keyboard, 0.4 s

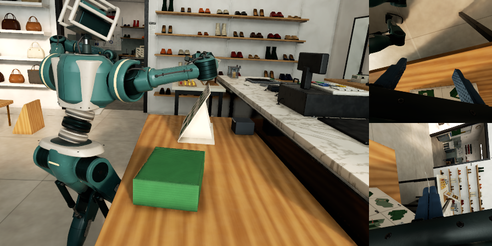R 41 120 1637, -40 28 87, -11 -96 26, 0. L -363 272 1629, 25 96 -7, 46 -6 89, 85. Base. Camera 484, 1 26 96, 100 -5 0

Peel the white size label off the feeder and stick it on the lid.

R> a120 f4 s23 q13
